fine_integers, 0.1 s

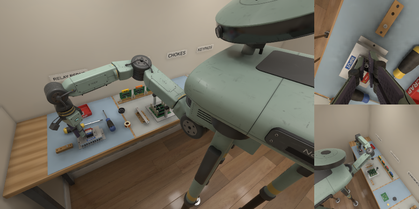R 639 347 67, -2 -6 -100, 97 26 -3, 8. Base. Camera 66 419 637, 53 -56 -64, -71 -70 3
63879,34662,6717,19006,24704,-888,789,0,0,0

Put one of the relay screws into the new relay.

63878,34657,6248,19005,24700,-886,571,-5,2,0
